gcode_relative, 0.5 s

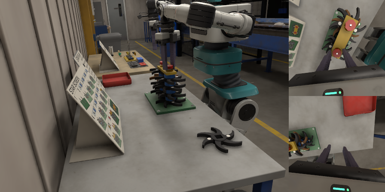R 318 -277 1053, 0 0 -100, -29 -96 0, 52. L 341 98 1011, 0 -1 -100, -85 -53 0, 47. Base. Camera 657 1160 1272, -16 -92 -35, -98 20 -8

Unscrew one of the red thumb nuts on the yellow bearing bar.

T2 G91 G1 X0.5 Y-0.1 Z-0.2 A0.3 B0.3 C10.2 S0.0
